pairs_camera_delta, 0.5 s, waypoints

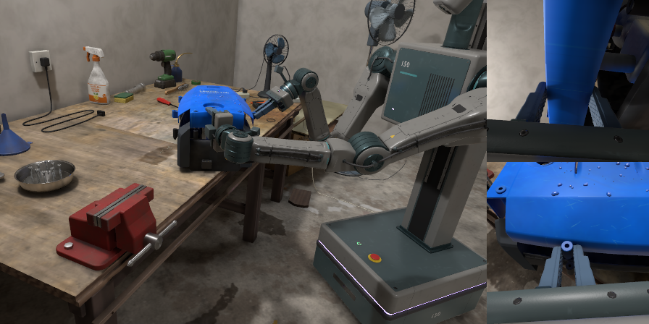R 47 -166 1205, -82 58 0, -29 -41 86, 14. L -106 -133 1075, -45 -45 77, -10 88 46, 51. Camera 1087, 8 -91 -41

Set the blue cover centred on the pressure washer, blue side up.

R: position x=+0 y=+7 z=+4 rotation rx=+0.7 ry=-0.6 rz=+0.0 grip=-14 | L: position x=+0 y=+7 z=+4 rotation rx=+0.1 ry=-0.6 rz=+0.6 grip=-10
